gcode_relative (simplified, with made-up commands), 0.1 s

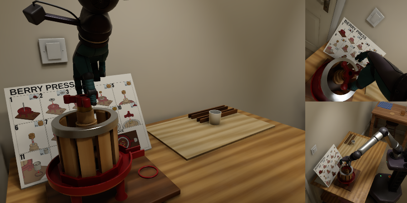R 634 259 274, 0 0 -100, 94 -33 0, 86, tips 15 -5 124, 24 97 125, 6 96 125, -10 40 66, -22 39 60. Base. Camera 187 526 402, 64 -71 -29, -75 -66 -3

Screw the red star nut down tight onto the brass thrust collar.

G91 G1 X0.3 Y2.6 Z0.6 A0.0 B0.0 C0.0 S86.1
